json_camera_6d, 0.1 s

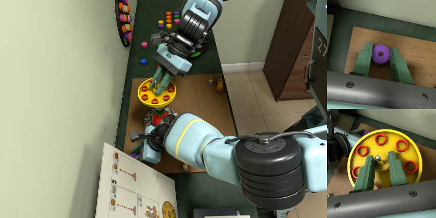R -22 -67 724, -49 80 34, -58 -59 56, 23. L -99 160 774, -62 49 62, 3 -77 64, 29. Base. Camera 1535, -8 -64 -77
{"right": {"position": [-0.022, -0.067, 0.724], "rotation": [-0.650, -0.078, -0.756, -0.579, -0.594, 0.558], "gripper": 0.023}, "left": {"position": [-0.099, 0.160, 0.774], "rotation": [-0.786, -0.414, -0.459, 0.030, -0.767, 0.641], "gripper": 0.029}, "base": [0.000, 0.000, 0.000]}

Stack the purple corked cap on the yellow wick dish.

{"right": {"position": [-0.021, -0.064, 0.728], "rotation": [-0.650, -0.077, -0.756, -0.579, -0.595, 0.558], "gripper": 0.033}, "left": {"position": [-0.099, 0.160, 0.774], "rotation": [-0.786, -0.413, -0.459, 0.029, -0.767, 0.641], "gripper": 0.000}, "base": [0.000, 0.000, 0.000]}
